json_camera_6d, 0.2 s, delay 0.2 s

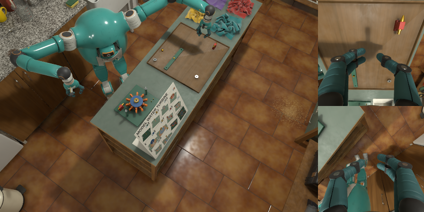R -539 -85 1508, -2 43 90, -96 24 -13, 28, tips 0 -23 145, 12 22 147, -12 22 147. L 336 -547 1771, -4 43 90, 81 55 -23, 25, tips 0 22 146, 12 -21 147, -12 -20 147. Base. Camera 1520, 2 -42 -91
{"right": {"position": [-0.539, -0.085, 1.508], "rotation": [0.268, 0.872, -0.409, -0.963, 0.235, -0.129], "gripper": 0.028, "thumb": [0.000, -0.023, 0.145], "index": [0.012, 0.022, 0.147], "middle": [-0.012, 0.022, 0.147]}, "left": {"position": [0.336, -0.547, 1.771], "rotation": [0.589, -0.720, 0.367, 0.807, 0.545, -0.226], "gripper": 0.025, "thumb": [0.000, 0.022, 0.146], "index": [0.012, -0.021, 0.147], "middle": [-0.012, -0.020, 0.147]}, "base": [0.000, 0.000, 0.000]}

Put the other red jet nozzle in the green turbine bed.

{"right": {"position": [-0.539, -0.085, 1.508], "rotation": [0.268, 0.873, -0.408, -0.963, 0.235, -0.130], "gripper": 0.029, "thumb": [0.000, -0.023, 0.145], "index": [0.012, 0.023, 0.147], "middle": [-0.012, 0.022, 0.147]}, "left": {"position": [0.392, -0.593, 1.794], "rotation": [0.589, -0.723, 0.361, 0.808, 0.542, -0.231], "gripper": 0.025, "thumb": [0.000, 0.022, 0.146], "index": [0.012, -0.021, 0.147], "middle": [-0.012, -0.020, 0.147]}, "base": [0.000, 0.000, 0.000]}
